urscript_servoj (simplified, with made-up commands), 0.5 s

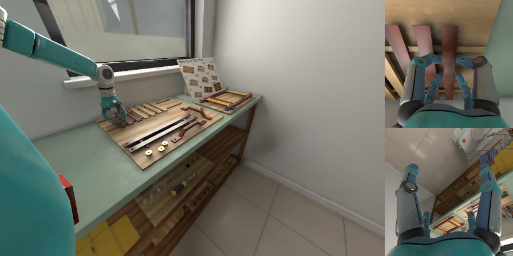R joints 92 30 -51 85 94 -113 -14, 444 -61 394, 0 0 -100, 0 100 0, 126, tips 0 -73 123, 72 0 123, 0 72 123, -72 0 123. L joints 16 83 -46 62 -81 60 -156, 309 707 31, -1 0 -100, -70 -72 1, 41, tips 0 28 123, 27 0 123, 0 -27 123, -27 0 123. Torso joints 535. Base. Head 42 32. Camera 143 60 331, 63 57 -53, 67 -74 0
right: servoj([1.6142, 0.5192, -0.8927, 1.4857, 1.6433, -1.9683, -0.2479])
right: rq_move(0)
right: set_thumb([0.000, -0.073, 0.123])
right: set_index([0.072, 0.000, 0.123])
right: set_middle([0.000, 0.072, 0.123])
right: set_ring([-0.072, 0.000, 0.123])
left: servoj([0.2875, 1.4461, -0.8070, 1.0835, -1.4124, 1.0543, -2.7223])
left: rq_move(171)
left: set_thumb([0.000, 0.028, 0.123])
left: set_index([0.027, 0.000, 0.123])
left: set_middle([0.000, -0.027, 0.123])
left: set_ring([-0.027, 0.000, 0.123])
set_torso([0.535])
set_base([0.000, 0.000, 0.0000])
set_head([0.7307, 0.5564])

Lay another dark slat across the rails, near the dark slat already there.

left: servoj([0.2895, 1.4403, -0.8088, 1.0787, -1.4155, 1.0524, -2.7229])
left: set_index([0.028, 0.000, 0.123])
left: set_middle([0.000, -0.028, 0.123])
set_base([0.000, 0.000, 0.0002])
